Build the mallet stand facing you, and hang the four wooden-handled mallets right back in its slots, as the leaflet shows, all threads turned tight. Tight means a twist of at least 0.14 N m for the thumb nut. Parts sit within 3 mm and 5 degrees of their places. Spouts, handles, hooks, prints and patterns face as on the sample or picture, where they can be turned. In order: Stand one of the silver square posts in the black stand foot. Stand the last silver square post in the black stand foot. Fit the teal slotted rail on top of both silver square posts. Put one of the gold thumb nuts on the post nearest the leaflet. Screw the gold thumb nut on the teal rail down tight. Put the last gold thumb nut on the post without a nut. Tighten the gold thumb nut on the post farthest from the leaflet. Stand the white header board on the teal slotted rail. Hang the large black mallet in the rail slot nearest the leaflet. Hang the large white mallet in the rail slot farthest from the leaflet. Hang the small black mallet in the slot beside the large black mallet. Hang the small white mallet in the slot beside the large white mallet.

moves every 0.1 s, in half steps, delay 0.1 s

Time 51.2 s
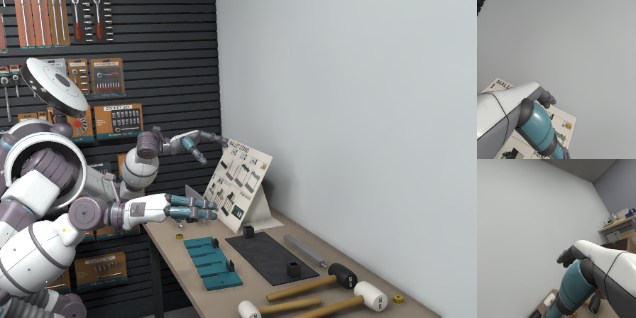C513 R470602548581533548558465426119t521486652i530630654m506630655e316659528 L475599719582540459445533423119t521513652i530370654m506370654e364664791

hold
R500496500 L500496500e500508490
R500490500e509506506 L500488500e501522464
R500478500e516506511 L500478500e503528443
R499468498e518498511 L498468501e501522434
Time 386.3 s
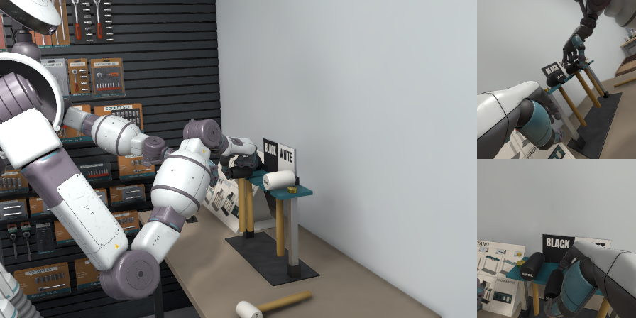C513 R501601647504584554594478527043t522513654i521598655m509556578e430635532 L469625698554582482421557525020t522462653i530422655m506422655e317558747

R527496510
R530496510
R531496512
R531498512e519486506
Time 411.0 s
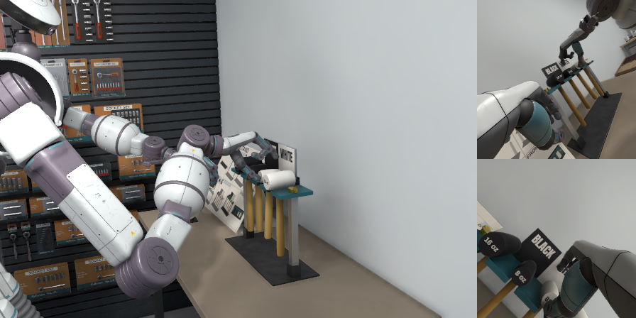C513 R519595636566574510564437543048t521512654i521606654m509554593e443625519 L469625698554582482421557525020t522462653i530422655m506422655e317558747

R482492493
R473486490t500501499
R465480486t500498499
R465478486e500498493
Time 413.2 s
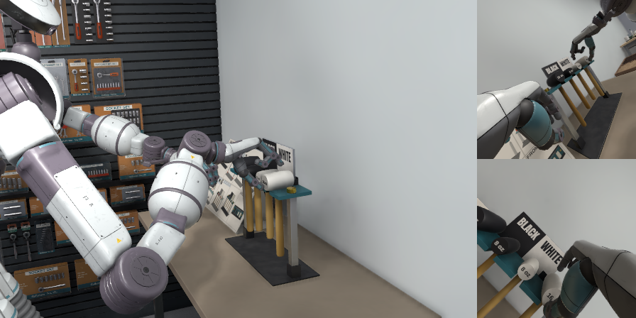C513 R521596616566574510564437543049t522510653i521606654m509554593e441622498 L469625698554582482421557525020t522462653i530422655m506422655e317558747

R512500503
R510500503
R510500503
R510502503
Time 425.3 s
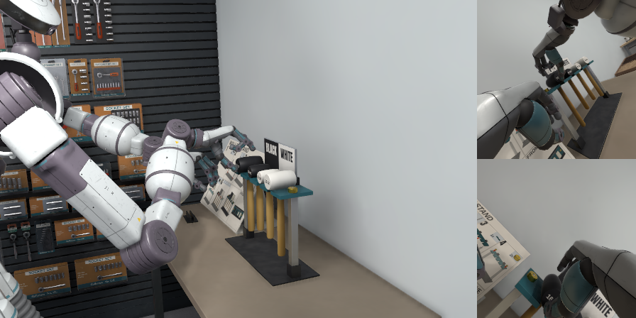C513 R501596673566574510564437543048t521511653i521606654m509554593e438627555 L469625698554582482421557525020t522462653i530422655m506422655e317558747

R484502492
R473500480t500499500
R469498465t500498500
R468496447e491514454
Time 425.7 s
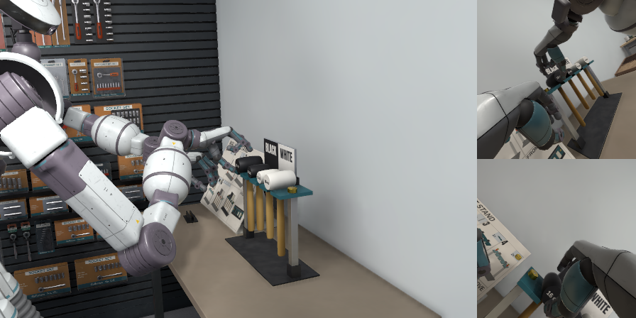C513 R498596670566574510564437543047t522512653i521606654m509554593e436629552 L469625698554582482421557525020t522462653i530422655m506422655e317558747

R473494430
R479490421500500500500
R480492423
R486494441
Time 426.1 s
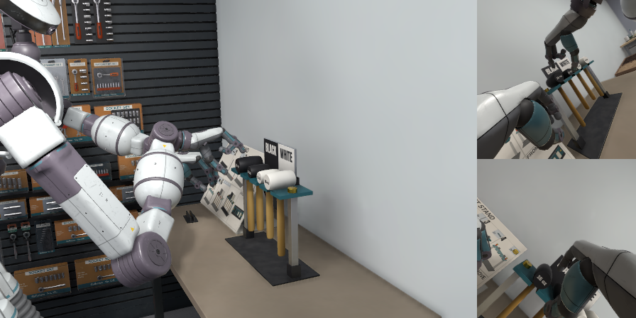C513 R492594657566574511564436543049t522511653i521606654m509554593e434632540 L469625698554582482421557525020t522462653i530422655m506422655e317558746

R490496463e501502467
R497500482
hold
hold
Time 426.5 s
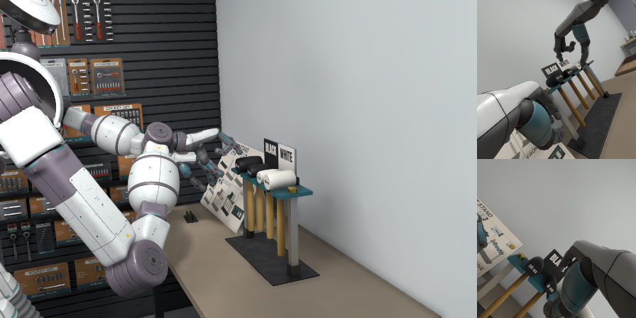C513 R490594650566574511564436543049t522511653i521606654m509554593e434632535 L469625698554582482421557525020t522462653i530422655m506422655e317558746

hold
hold
R503498500498496501500t500502500i500497500
R507498502496492501500t500506500i500494500
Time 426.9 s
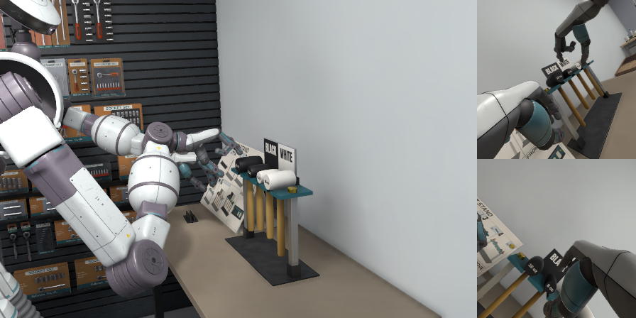C513 R490594650566574511564437544048t522511653i521605654m509554593e434632535 L469625698554582482421557525020t522462653i530422655m506422655e317558746

R511494502490484500500t500509500i500491500
R516494501486478501500t500505500i500494500
R521492502484472502500t499504500i500495500
R524490502482466503500t500503500i501496500
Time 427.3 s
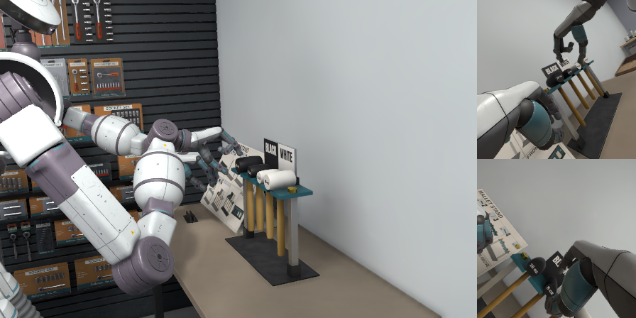C513 R493593651564576513557442558037t521518653i521597654m509554593e441628530 L469625698554582482421557525020t522462653i530422655m506422655e317558746

R524490502480464503500t500503500i500497500
R526488501480464503500t500499500i500499500e568440454
R525488504479464505500t501507499i501492499m500500499
R525488504479464505500t500501500i500499500m500500501
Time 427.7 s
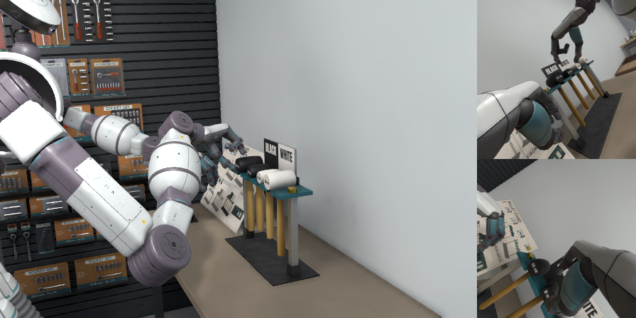C513 R498591651559579517542453577033t521520653i522593654m509554592e454617522 L469625698554582482421557525020t522462653i530422655m506422655e317558747

R524488502481462504500t500504500i500497500m499500500
R524490502480462503500t500499501i500503501m500500501
R526488501480464503500t500499500i500502500
R525486504479464505500t500499500
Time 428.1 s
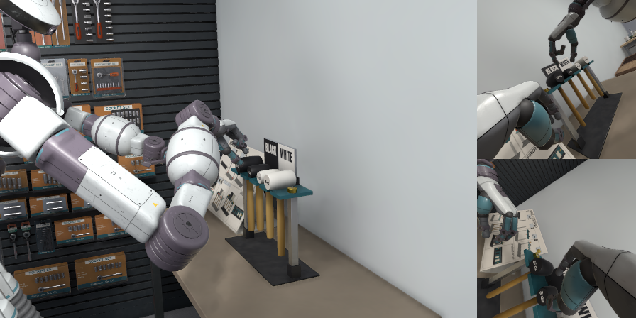C513 R502589652554582519521466591030t522523653i522593655m509554593e465604516 L469625698554582482421557525020t522462653i530422655m506422655e317558747

R525488504479464505500
R525488504479464505500
R524490505481464504500
R524488505481464504500
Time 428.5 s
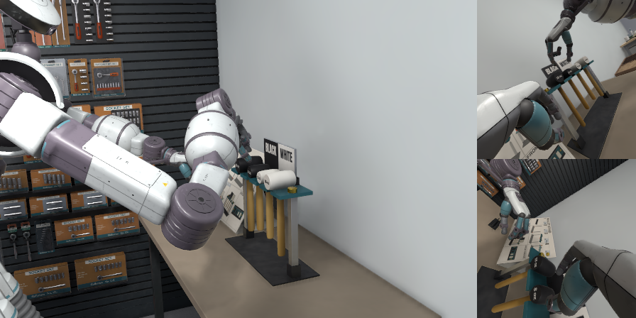C513 R507586653547586519499480598031t521522653i522594654m509554593e473591515 L469625698554582482421557525020t522462653i530422655m506422655e317558747

R525490504480464503500
R525490504478464504500
R524492505481468504500
R522496506482472503500
